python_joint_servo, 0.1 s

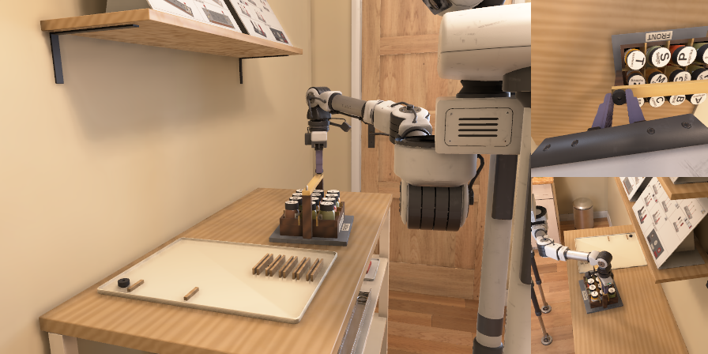R joints 86 106 -89 52 -78 100 -46, 577 -563 171, 1 0 -100, -23 97 0, 23. Torso joints 624. Base. Camera 248 817 422, 34 -92 -19, -94 -34 -4
arm.servo_j([1.507, 1.842, -1.545, 0.913, -1.363, 1.751, -0.802])
arm.gripper.move(0.023)
torso.move(0.624)
base.move(0.000, 0.000, 0.000)

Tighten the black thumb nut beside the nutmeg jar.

arm.servo_j([1.505, 1.854, -1.570, 0.910, -1.342, 1.746, -0.308])
arm.gripper.move(0.000)
